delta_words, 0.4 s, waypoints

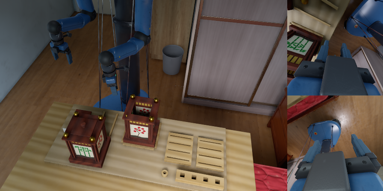R -497 967 1230, 0 100 0, -92 0 40, 94. L -162 991 985, 11 99 -1, -7 2 100, 38. Base. Camera 1940, 0 72 69, 100 0 0

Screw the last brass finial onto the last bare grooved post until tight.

R right 0 L right 8 down 30 near 16 tipnear 1 ccw 44 tipleft 2 B500500500
